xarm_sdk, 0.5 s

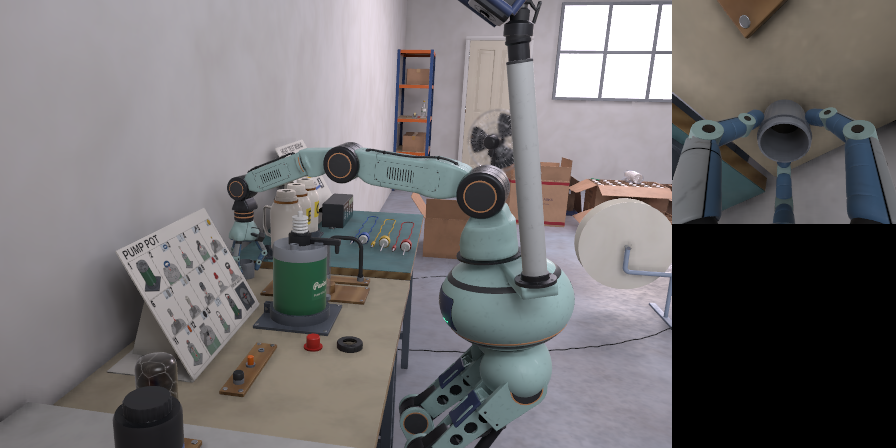R 620 -267 33, 0 -1 -100, 97 23 0, 53, tips 0 -34 147, 31 18 147, -30 17 147. Base. Camera 318 1403 582, 1 -97 -24, -100 -2 2
arm.set_servo_cartesian([620.2, -266.8, 33.3, -179.7, 0.6, 103.3])
arm.set_gripper_position(320)
arm.move_thumb(0.0, -34.2, 146.8)
arm.move_index(31.2, 17.9, 146.7)
arm.move_middle(-29.5, 17.1, 146.7)
base.move(0.0, 0.0, 0.0)

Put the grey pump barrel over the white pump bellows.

arm.set_servo_cartesian([619.8, -264.9, 48.6, -180.0, 0.6, 103.6])
arm.set_gripper_position(226)
arm.move_thumb(0.0, -23.6, 144.0)
arm.move_index(19.5, 11.0, 142.9)
arm.move_middle(-17.0, 9.6, 142.1)
base.move(0.1, 0.1, 0.0)
